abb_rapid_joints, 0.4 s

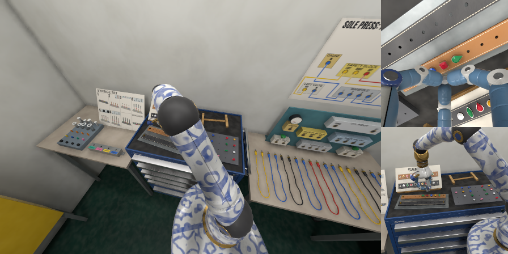R joints -40 35 -27 87 17 63 10, 534 185 1031, -1 -1 -100, 100 -1 -1, 8, tips 0 -12 132, 11 6 133, -10 6 133. Torso joints 582. Base. Camera 18 138 1605, 66 -11 -74, -17 -99 0
MoveAbsJ [-40.3,34.7,-27.4,86.8,16.7,63.0,9.7], vmax, fine, tool0;
g_MoveTo 8.2;
Set_thumb [0.0,-11.7,132.5];
Set_index [11.0,6.2,133.0];
Set_middle [-10.3,6.1,132.7];
Set_torso [581.7];
Set_base [0.0,0.0,0.0];

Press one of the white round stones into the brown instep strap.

MoveAbsJ [-39.9,42.0,-25.4,78.2,18.6,63.9,12.5], vmax, fine, tool0;
g_MoveTo 0.0;
Set_thumb [0.0,-8.5,130.6];
Set_index [6.0,3.2,129.7];
Set_middle [-6.0,3.9,129.7];
Set_base [0.1,-0.2,0.0];
